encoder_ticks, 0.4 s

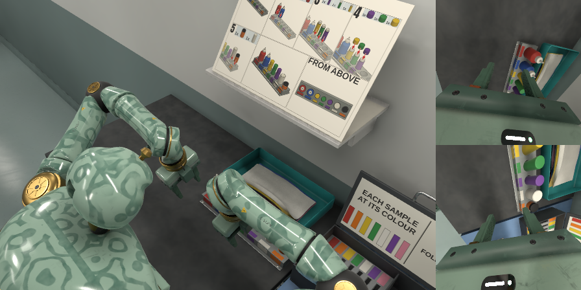R joints 121 35 -80 129 -126 120 -38, 438 -111 169, 27 0 -96, 96 2 27, 59. L joints 128 35 -88 129 132 -111 40, 440 107 167, 28 0 -96, 96 0 28, 59. Torso joints 179. Base. Camera 4 -484 962, 51 55 -66, 73 -68 0
3423,2450,1135,3514,610,3417,1612,59,3502,2446,1046,3512,3554,785,2504,59,179,0,0,2048

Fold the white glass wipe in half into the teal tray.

3415,2446,1149,3538,629,3434,1634,59,3512,2444,1042,3535,3579,795,2527,59,179,0,0,2048
